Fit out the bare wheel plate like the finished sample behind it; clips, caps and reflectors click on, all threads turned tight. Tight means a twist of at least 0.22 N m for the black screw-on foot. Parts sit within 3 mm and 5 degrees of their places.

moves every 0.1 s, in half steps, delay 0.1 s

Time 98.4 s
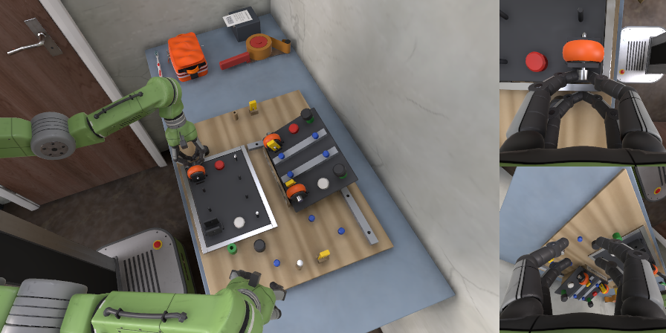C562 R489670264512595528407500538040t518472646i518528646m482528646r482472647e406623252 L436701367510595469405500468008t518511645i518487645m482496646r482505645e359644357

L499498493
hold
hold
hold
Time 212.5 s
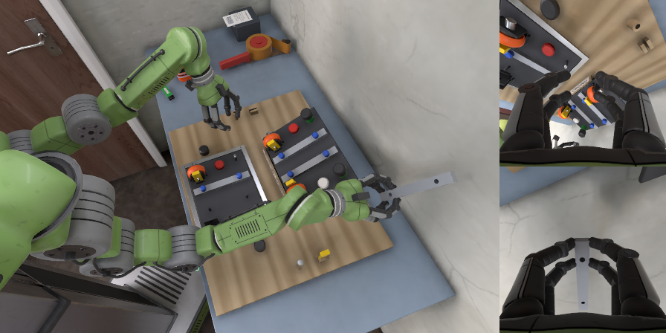C562 R569665315591534523487470595015t518484645i518515645m482515645r482483645e442676289 L469672384526595484552500585037t518526646i518474647m482474647r482526647e387633359

R498464520581516495500
R500464521581514497500
R500464521582512499500
R500464521582508502500
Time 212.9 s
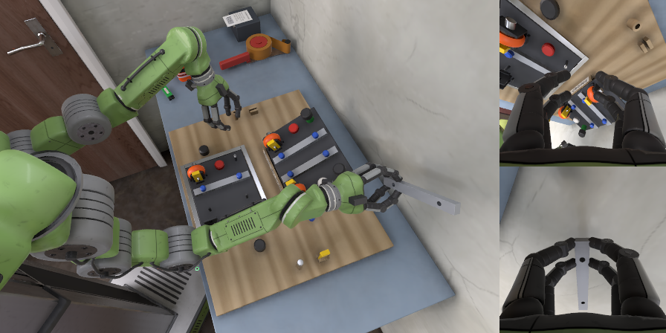C562 R569657319595517526496424565015t518484645i518515645m482514645r482483645e440677289 L469672384526595484552500585037t518526646i518474647m482474647r482526647e387633359

R500466521583504506500
R500464521585502508500
R501466523584502510500
R499466524584500513500
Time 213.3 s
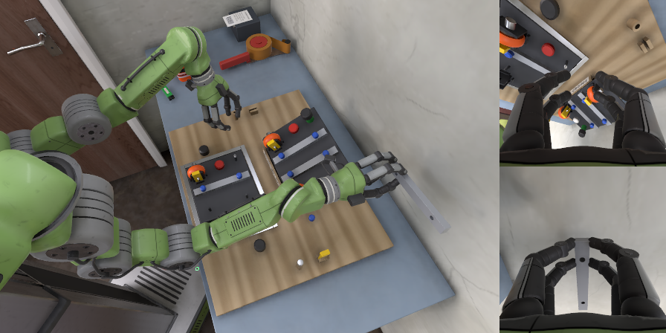C562 R570650324596504527501401512015t518484645i518515645m482514645r482483645e440677290 L469672385526595484552500585037t518526646i518474647m482474647r482526647e387633359

R501468523584498516500
R500468521582496520500
R500472521583496525500e516492507
R500472521580496527500e518492509
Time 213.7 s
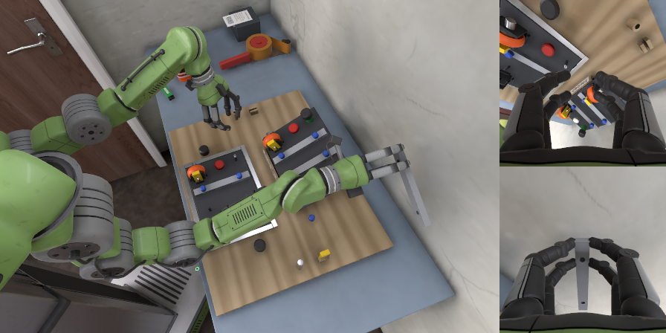C562 R571643329596498529514415449015t518484645i518515645m482514645r482483645e443675292 L469672385526595484552500585037t518526646i518474647m482474647r482526647e387633359

R500474521580498530500e519488510
R500474521578498534500e520484512
R498478520576500538500
R498478517571502542500
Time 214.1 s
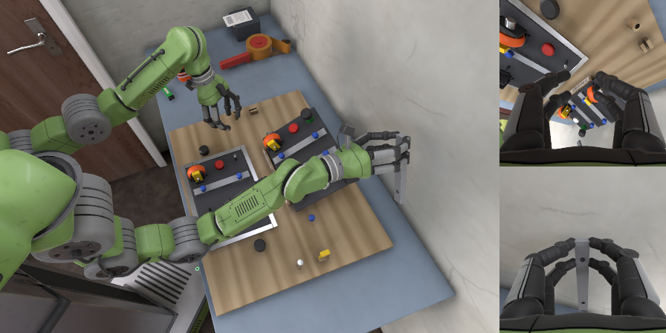C562 R571640333595502530527453416015t518484645i518515645m482514645r482483645e445673294 L469672385526595484552500585037t518526646i518474647m482474647r482526647e387633359

R500480516548504548500
R500484513524504550500
R498486507507502533500
R496494501502500514500
